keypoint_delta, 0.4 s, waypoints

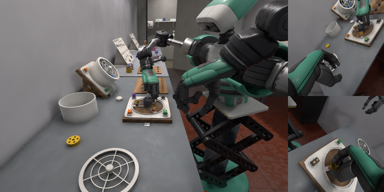R 44 327 681, 1 100 -1, 26 -2 -97, 18, tips 15 30 124, 24 63 125, 6 62 125, -9 41 57, -22 40 51. L 124 188 314, 0 100 1, 87 0 -49, 24, tips 15 -27 124, 24 -67 125, 6 -66 125, -10 -41 66, -21 -39 60. Camera 1237, -1 43 90, 100 1 0

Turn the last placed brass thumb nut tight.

R500500500499500505502500496t500498500i500503500m500503500r499499504l500499503 L500500500504500498496500502t500501500m500500500l500500500
